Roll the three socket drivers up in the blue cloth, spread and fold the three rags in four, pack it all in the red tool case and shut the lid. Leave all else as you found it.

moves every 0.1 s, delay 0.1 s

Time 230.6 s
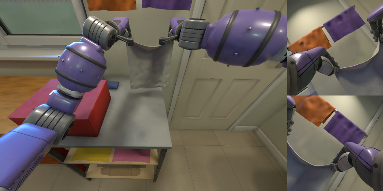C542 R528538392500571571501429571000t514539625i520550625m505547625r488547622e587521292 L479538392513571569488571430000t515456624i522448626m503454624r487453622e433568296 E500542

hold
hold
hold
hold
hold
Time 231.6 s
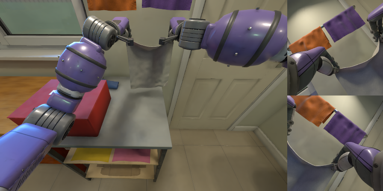C542 R528538392500571571501429571000t514539625i520550625m505547625r488547622e587521292 L479538392513571569488571430000t515456624i522448626m503454624r487453622e433568296 E500542

hold
hold
hold
hold
hold
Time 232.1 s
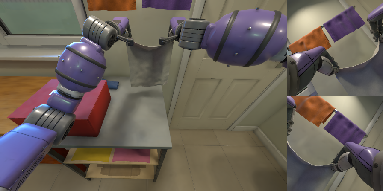C542 R528538392500571571501429571000t514539625i520550625m505547625r488547622e587521292 L479538392513571569488571430000t515456624i522448626m503454624r487453622e433568296 E500542

hold
hold
hold
hold
hold
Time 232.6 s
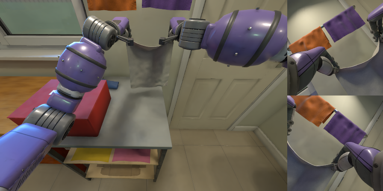C542 R528538392500571571501429571000t514539625i520550625m505547625r488547622e587521292 L479538392513571569488571430000t515456624i522448626m503454624r487453622e433568296 E500542

hold
hold
hold
hold
hold
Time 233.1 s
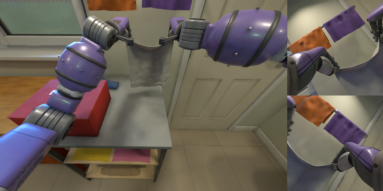C542 R528538392500571571501429571000t514539626i520550625m505547625r488547622e587521292 L479538392513571569488571430000t515456624i522448626m503454624r487453622e433568296 E500542

hold
hold
hold
hold
hold
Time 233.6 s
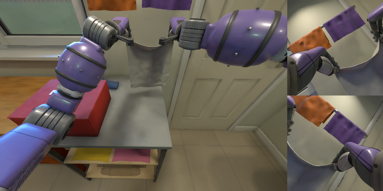C542 R528538392500571571501429571000t514539625i520550625m505547625r488547622e587521292 L479538392513571569488571430000t515456624i522448626m503454624r487453622e433568296 E500542

hold
hold
R501504499 L500504499500499500500
R502509497 L500509497
R502513495 L500513495500498500500
R502514493 L500514494
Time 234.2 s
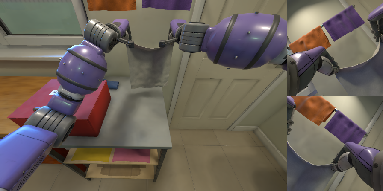C542 R529540391500571571501429571000t514539625i520550625m505547625r488547622e588522292 L479540391512571570488571430000t515456624i522448626m503454624r487453622e433570296 E500542

R502515492 L500514492
R502514491 L500514491500499501500
R500513489 L499513489
R500512487 L499513487
R500512484e507503495 L499513484
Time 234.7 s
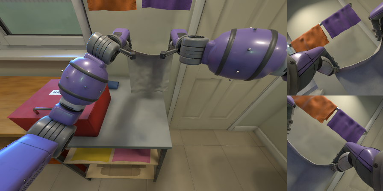C542 R530547386500571571501429571000t514539626i520550625m505547625r488547622e591527291 L479547386510571570489571430000t515456624i522448626m503454624r487453622e432576292 E500542

R500513482e507503495 L500512482
R500513481e507505495 L501512481
R500515481e507507495 L500514481
R500514481e508506494 L500515482
R500516482 L500517482
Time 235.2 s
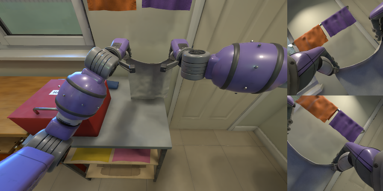C542 R529554376500571571501429571000t514539625i520550625m505547625r488547622e595529288 L479554377510571570489571430000t515456624i522448626m503454624r487453622e429583285 E500542

R500518482 L500518482
R500519483 L500518482
R500521482 L500520482
R499520482 L500521482
R500522482e503509497 L500522482
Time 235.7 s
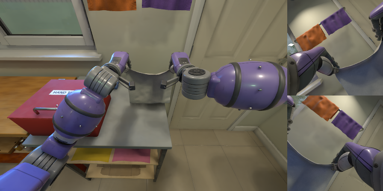C542 R529564367500571571501429571000t514539626i520550625m505547625r488547622e598535286 L479564367510571570489571430000t515456624i522448626m503454624r487453622e427591277 E500542

R500523482e503509497 L500522481
R500522482e502510497 L500522481
R500523481 L500523481
R500523481 L500523481e493512476
R499523481 L499523481
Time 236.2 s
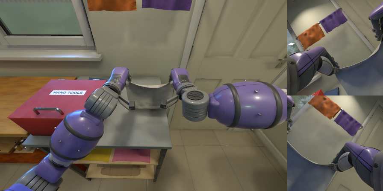C542 R529576357500571571501429571000t514539625i520550625m505547625r488547622e599540284 L479576357510571570489571430000t515456624i522448626m503454624r487453622e424599265 E500542

R499522481 L499522480
R500521480 L500522480
R501521480e501511497 L500521480
R500521480e500510498 L500520479
R499520479e499512497 L500520478
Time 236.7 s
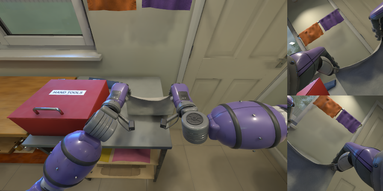C542 R529587347500571571501429571000t514539625i520550625m505547625r488547622e600547282 L479587347510571570489571430000t515456624i522448626m503454624r487453622e422604251 E500542

R500519478e500514495 L500520477
R500520475501500500500e499515496 L500521475501500499500
R500520474 L500520474
R499520473502500500500 L500520472501500500500
R500519473 L500519473502500500500
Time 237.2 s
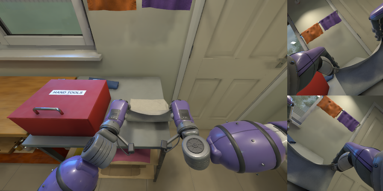C542 R529597334500570572501428570000t514539626i520550625m505547625r488547622e600554280 L479597334511570571490572431000t515456624i522448626m503454624r487453622e421607234 E500542

R500520472502500500500e496518495 L500520472502500500500e501499460
R500520472503500500500e497521492 L500520472502500500500e502497459
R499519474503500500500e499527484 L500519472503500500500e506496458
R500519475503500500500e502530478 L500518474503499499500e510495458
R500518476503500500500e501528477 L500518475503499499500
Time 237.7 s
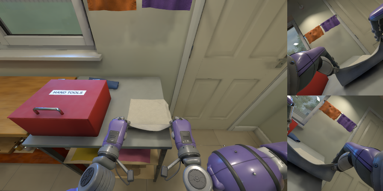C542 R529607320500566575501425566000t514538626i520550625m505547625r488547622e599565275 L479607319511567574490575434000t515456624i522448626m503454624r487453622e422606213 E500542

R500517477503500500500e500524479 L500516478504500499500
R500515481504500500500e499521480 L499515480504500499500
R500515483504500500500e498519481 L499516482504500500500
R500515484506500500500e496517485 L500516484505500500500e512492477
R500515486507500500500e495516486 L500516486506500499500e487494496
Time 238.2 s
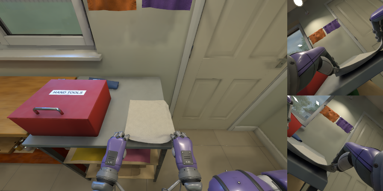C542 R529615310501561579501421561000t514538626i520550625m505547625r488547622e599578264 L478615309512561578491579439000t515456624i522448626m503455624r487453622e431602193 E500542

R499516487509500500500e494518483 L500515486509500498500
R499515488511500500500e493519481 L499514487512500498500
R500514488512500500500e492519481 L500513488513500498500
R501512490511500500500e493516483 L500511490512500498500
R500511492509500499500e493513486 L500509492510500499500
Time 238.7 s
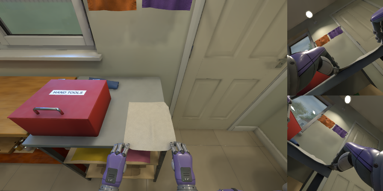C542 R529621304501545589501411545000t514539625i520550626m505548626r488547622e596587255 L478622302513546588493589455000t515456624i522448626m503455624r487453622e420600197 E500542

R500511493506500499500t503521492e494511489 L500507495507500499500
R500509496503500499500 L500504498504500499500
Rt503518493
R500501501
L500500500
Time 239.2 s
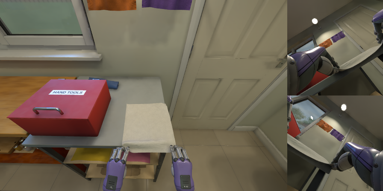C542 R529624301501537593500407537000t514542625i520552626m505549626r488547622e593592251 L478624300514537592494593463000t515456624i522448626m503455624r487453622e418601201 E500542

Ri500486495 Lt504470485
Rt502510496i500494498m499500498r499506501 Lt502481491i498512495m501500499r500494500
Rt501494499i500508500m499514501r499512501 Lt500504498i499493500m501486501r499484501
Rt500482500i500518500m499518501r500522500 Lt500519500i500483500m500478502r499477500
Rt501480500i499519499m500520500r501516500 Lt500523501i499482500m500478501r500483500
Rr501508499 Lt500520501i499485499m501486500r501490499
Rt500494499i499506499m500505498r500506499 Lt500508500i499494499
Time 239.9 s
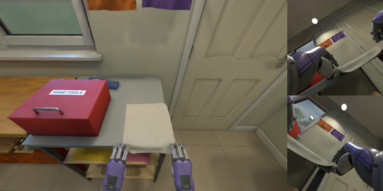C542 R529624301501537593500407537023t515528625i522566626m504566627r488566622e593592251 L478624300514537592495593463021t515470624i522434626m503435626r486432622e418601201 E500542

Rt500499500i500501500
Lt500499500r500499500
Rr500501500
hold
hold
Rt500505500i500496500m500496501r500496500 L501500501500496500500t500496500i500504500m500504500r500504500
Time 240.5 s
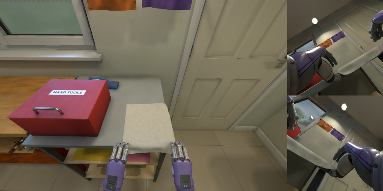C542 R529624302501537593500407537034t515522625i521571626m504571625r488572621e593591251 L478624300514537592495593463034t515478624i521428625m504429625r487428622e418601201 E500542

Rt501506499i500497499m501500500r500494500 L503500501500492500500i500502500m500501500r500505500
Rt500503500i500497500m500499500r500499500 L505500501500491500500t500499500m500501500r500502500
Rt500505500i500495500m500495500r500496500 L504500501500491500500t500496500i500504500m500505500r500505500
Ri500496500m500496500r500496500 L502501501m500505500
Ri500496500m500495500 Li500505500m500505500
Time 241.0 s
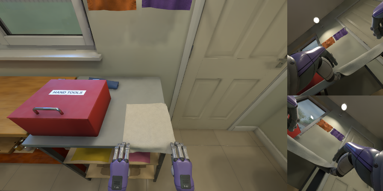C542 R529624302501537593500407537024t515528624i521566626m504567625r488567621e593591251 L479624301502537593500593463026t515474624i521433625m504433625r487434622e426603199 E500542

Rt500504499i500497500m500499500r500494500 Lt500499500i500501500m500501500r500503500
Rt501509497i500494498m500498499 Lt500494498i500503499m500502499r500504500
Rt500504500i500496500m500496500 Lt500499500i500502500m500502500r500502500
Ri500496500m500496500r500495500 L501500500500499500500t499497500i500504500m500504500r500505500
Rm500496501 Lr500505500
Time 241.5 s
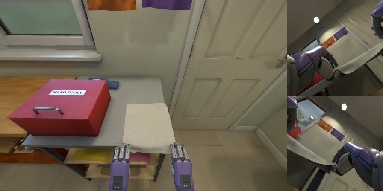C542 R529624302501537593500407537011t516535623i521560625m504562625r488560621e593591251 L479624301501537593500593463017t515469623i521437625m504437625r487439622e427604199 E500542

Rt500502500i500496500m500495500r500495500 L500500500t500497500i500504500m500504500r500505500
Rt500504500i500496500m500495500r500495500 Lt500497500i500504500m500504500r500506500
Rt500504500i500496500m500495500r500495500 Lt500497500i500504500m500504500r500505500
Rt500504500i500495500m500495500r500495500 Lt500497500i500504500m500505500r500506500
Rt500504500i500496500m500495500r500495500 Lt500497500i500505500m500505500r500506500
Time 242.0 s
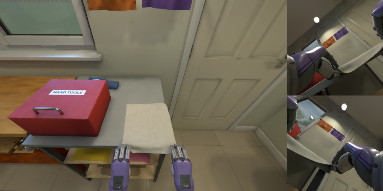C542 R529624302501537593500407537002t515538624i521554625m504555625r488552622e593591251 L480624301500537593500593463007t515465624i521443625m504443625r487448622e428604198 E500542

Rt500504500i500495500m500495500r500495500 Lt500497500i500505500m500505500
Rt500505500i500494499m500495500r500497500 Lt500497501i500505500m500505500
Rt500507499i500493498m500494499 Lt500497501i500505500m500505500
Rt500508499i500496499 Lt500496500i500505499m500505500
Rt500508498i499493498m500497499 Lt500493500
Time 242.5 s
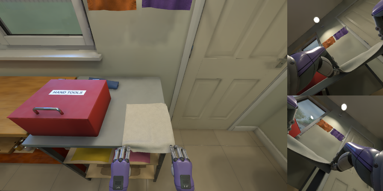C542 R529624302501537593500407537000t516539626i522553626m504550626r488547622e593591251 L480624301500537593500593463000t515463625i521448626m504450626r487453622e428604198 E500542

Rt500514495i499489496m501496497 Li500503499m500501499
Rt501520492i498485494m501493496 Lt501488496i499506498m500504498
Rt501521491i498484494 Lt502481493i498510496m500507497
Lt502477491i498513495m501508497
Rt501520492 Lm501507497
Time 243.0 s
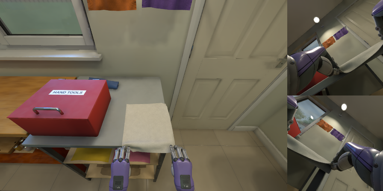C542 R529624302501537593500407537000t516541625i521553626m504548625r488547622e593591251 L480624301500537593500593463000t514462626i521451625m503452626r487453622e428604198 E500542

hold
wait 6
R500495501498500500500 L500494501498500500500
R500489502497500500500e508495495 L499488502497500500500
R500484503496500500500e510493492 L499484503496501500500
R501483504495500500500e511492494 L499483504495500500500e500496493
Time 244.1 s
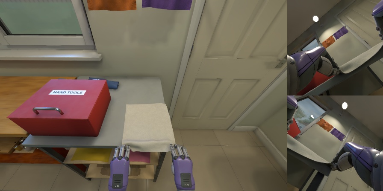C542 R529621302501540592500408540000t516541625i521552626m504548625r488547622e595591250 L479621301501540592500592460000t514462626i521452625m504452626r487453622e428603197 E500542

R500482506494500501500 L499482506493500500500e500498496
R500482509493500500500 L499482509493500500500e500500499
R500481512492500500500 L499482512492500500500e502501501
R500481515491500500500 L499481515491500500500e506503504
R500481517491500500500 L499480517490500500500e509506507
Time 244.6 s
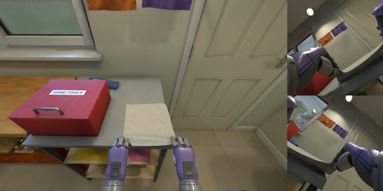C542 R529612306501552586501414552000t516541625i521552626m504548625r488547622e600586250 L479612306501552586500586448000t514462626i521452625m504452626r487453622e428602195 E500542

R500482518490500500500 L499482518490500500500e512508510
R499482519489500500500 L499483519490500500500e511510517
R499484520489500500500 L499483520489500501500e506511526
R499486521488500500500 L499485521487500501500e502512537
R500486524486500500500 L500486523485500500500e502512547
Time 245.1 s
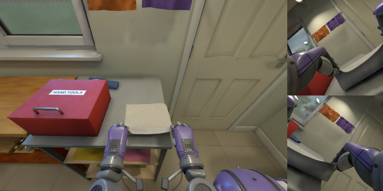C542 R529604316501567574500426567000t516541625i521552626m504548625r488547622e603579256 L478603315500567574500574433000t514462626i521452625m504452626r487453622e433607203 E500542

R500487526484500500500 L500488525484500500500e505511554
R500487527483500501500 L500488526483500500500e508508560
R499488526483500501500 L500490526483501500500e506503562
R499489524484499500500 L500490524484501500500e503497562
R499492521486499500500 L500492521486500500500m501507496e504494553
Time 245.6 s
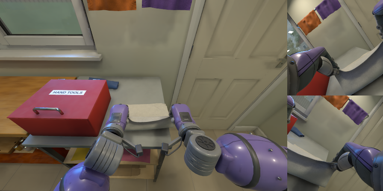C542 R528598328500585553501447585000t516541625i521552626m504548625r488547622e603571266 L478598327501585553499553415000t514462626i521452625m504452626r487453622e435611231 E500542

R499495516489500500500 L499494516489500500500e502492541
R500497508494500500500 L500497508493500500500e500494523
R500499502498500500500
L500500500500500500500
hold
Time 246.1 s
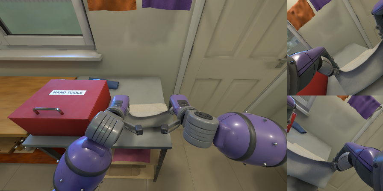C542 R528596333500591541500459591000t516541625i521552626m504548625r488547622e602566271 L478596332501591540499540409000t514462626i521452625m504452626r487453622e436608248 E500542

hold
hold
R500502507494500500500 L500502507495500500500
R500504514489500500500 L500504514489500500500e502492528
R500505521485500500500 L499506521485500500500e498485539
R499507522483500500500 L498507523483500501500e495481541
